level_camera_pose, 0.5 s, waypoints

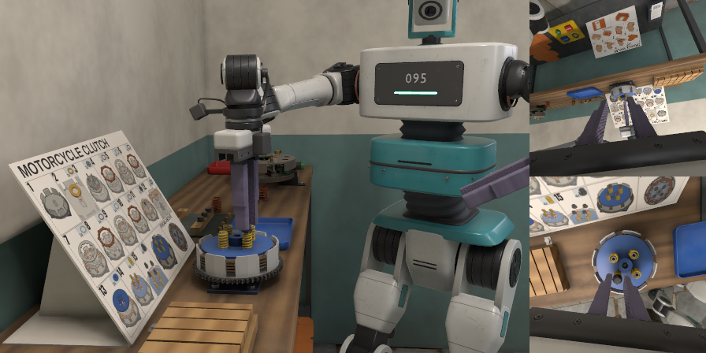R -38 255 860, 0 100 1, 43 -1 90, 24. L 331 198 784, -83 50 26, -30 0 -95, 40. Base. Camera 1196, 0 20 98, 100 2 0
R491564465500600501543499590024 L583550446417550526470500405040 B500500500

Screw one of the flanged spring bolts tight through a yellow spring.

R491564465500600500435500576024
